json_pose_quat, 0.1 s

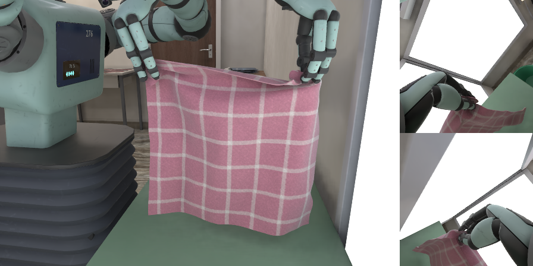R 565 -269 256, 0 1 -100, 31 -95 -1, 0, tips 11 35 103, 18 46 105, 3 47 104. L 353 -266 258, 22 2 -98, -6 100 0, 0, tips 11 -34 106, 18 -43 106, 2 -41 106. Base. Camera 489 -668 297, -15 95 -29, 99 15 -1
{"right": {"position": [0.565, -0.269, 0.256], "rotation": [0.003, -0.988, -0.156, -0.001], "gripper": 0.000, "thumb": [0.011, 0.035, 0.103], "index": [0.018, 0.046, 0.105], "middle": [0.003, 0.047, 0.104]}, "left": {"position": [0.353, -0.266, 0.258], "rotation": [0.110, -0.028, 0.994, 0.005], "gripper": 0.000, "thumb": [0.011, -0.034, 0.106], "index": [0.018, -0.043, 0.106], "middle": [0.002, -0.041, 0.106]}, "base": [0.000, 0.000, 0.000]}

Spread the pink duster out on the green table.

{"right": {"position": [0.564, -0.285, 0.247], "rotation": [0.004, -0.996, -0.087, 0.000], "thumb": [0.014, 0.046, 0.099], "index": [0.017, 0.037, 0.101], "middle": [0.004, 0.044, 0.103]}, "left": {"position": [0.351, -0.284, 0.248], "rotation": [0.106, -0.024, 0.994, 0.000], "thumb": [0.015, -0.058, 0.096], "index": [0.016, -0.027, 0.099], "middle": [0.004, -0.033, 0.101]}}
